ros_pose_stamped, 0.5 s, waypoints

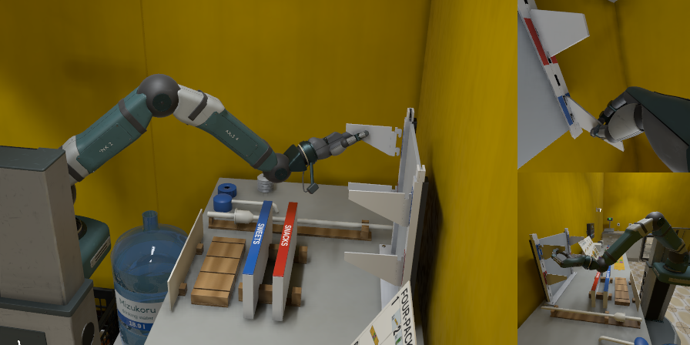R 373 -698 344, -19 -81 55, 95 -30 -12, 0, tips 18 35 126, 20 47 119, 5 45 113. Base. Camera -1116 -729 965, 88 18 -45, 20 -98 0
pose: {position: {x: 0.3729, y: -0.6984, z: 0.3444}, orientation: {x: 0.348, y: 0.322, z: -0.727, w: 0.497}}
gripper: {position: 0.0000}
thumb: {thumb_x: 0.0177, thumb_y: 0.0348, thumb_z: 0.1259}
index: {index_x: 0.0202, index_y: 0.0471, index_z: 0.1187}
middle: {middle_x: 0.0050, middle_y: 0.0447, middle_z: 0.1134}
base: {forward: 0.0000, left: 0.0000, turn_left: 0.000}

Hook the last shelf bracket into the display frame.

pose: {position: {x: 0.3741, y: -0.7039, z: 0.3450}, orientation: {x: 0.348, y: 0.321, z: -0.729, w: 0.495}}
gripper: {position: 0.0004}
thumb: {thumb_x: 0.0170, thumb_y: 0.0626, thumb_z: 0.1153}
index: {index_x: 0.0198, index_y: 0.0356, index_z: 0.1118}
middle: {middle_x: 0.0049, middle_y: 0.0338, middle_z: 0.1048}
